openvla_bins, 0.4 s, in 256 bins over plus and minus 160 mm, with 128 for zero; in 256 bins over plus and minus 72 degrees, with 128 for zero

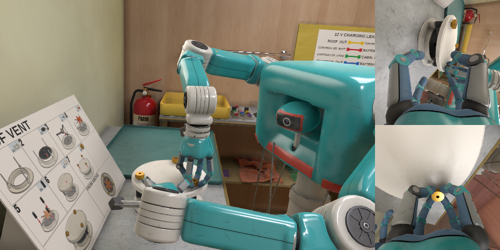R 17 145 747, -6 96 29, 92 17 -35, 17, tips 0 -14 122, 15 0 122, 0 16 123, -15 0 123. L -48 167 637, -4 17 99, -67 -74 10, 69, tips 0 42 123, 41 0 123, 0 -41 123, -42 0 123. Base. Camera 454, 6 -96 -29

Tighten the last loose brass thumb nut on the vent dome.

131 135 108 128 140 131 5 128 128 128 128 128 128 128 128 128 128 128 128 129 116 75 128 128 128 140 128 128 128 128 128 128 128 128 128 128 128 128 128 128 128
